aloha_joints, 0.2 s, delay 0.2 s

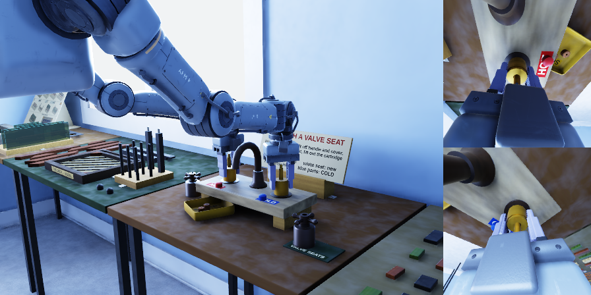R joints 44 -8 -9 42 -8 -87 -34, 643 -115 103, 0 0 -100, 80 -60 0, 41. L joints 46 -8 -10 39 -20 -85 -65, 641 95 103, 0 0 -100, -99 14 0, 41. Torso joints 602. Base. Camera -298 -852 496, 67 70 -23, 72 -70 -4
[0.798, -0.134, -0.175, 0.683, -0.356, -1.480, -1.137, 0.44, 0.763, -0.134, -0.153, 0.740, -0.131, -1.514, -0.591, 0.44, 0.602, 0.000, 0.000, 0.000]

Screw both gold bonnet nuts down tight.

[0.819, -0.125, -0.179, 0.650, -0.448, -1.464, -1.246, 0.32, 0.757, -0.145, -0.156, 0.748, -0.033, -1.518, -0.474, 0.32, 0.602, 0.000, 0.000, 0.000]
